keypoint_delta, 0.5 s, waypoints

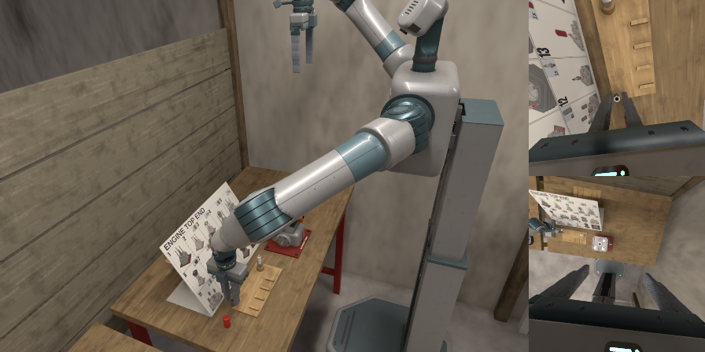R 119 272 1227, 0 100 0, 41 0 91, 128. L -168 940 791, 0 100 0, 89 0 -45, 25. Base. Camera 977, -3 50 86, 100 6 0

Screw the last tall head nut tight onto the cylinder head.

R500500500 L500503500478501511522501489 B500500500
